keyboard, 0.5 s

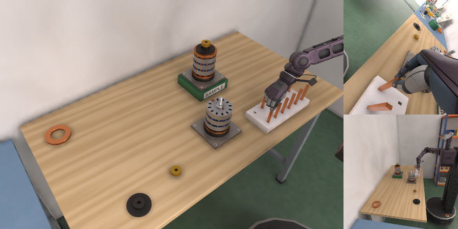R 393 779 786, 0 100 -1, -81 -1 -59, 0, tips 13 34 105, 15 47 106, 5 36 57, -8 33 51, -18 33 46. Base. Camera 891, 0 72 69, 100 0 0

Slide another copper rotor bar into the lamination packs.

> a1 r41 middle 0 1 -3 ring 0 1 -3 little 0 1 -2
